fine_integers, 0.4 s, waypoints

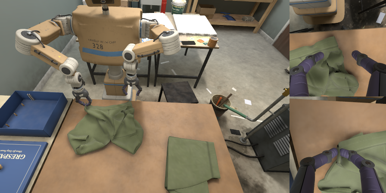R 363 -141 862, 0 1 -100, 0 100 1, 0, tips 0 -7 143, 0 9 143. L 297 163 918, 0 0 -100, 3 100 0, 58, tips 0 38 146, 0 -37 146. Base. Camera 936 232 1630, -66 2 -75, -2 100 4
36266,-14076,86229,-39,31391,109,0,0,-718,14349,0,922,14341,29701,16315,91777,433,31369,-53,5815,0,3770,14599,0,-3705,14641,0,0,0

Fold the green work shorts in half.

36263,-14082,86227,-36,31390,99,0,0,1289,13156,0,-2175,12439,29643,16567,91737,-48,31379,-46,5845,0,3794,14601,0,-3692,14648,17,19,1
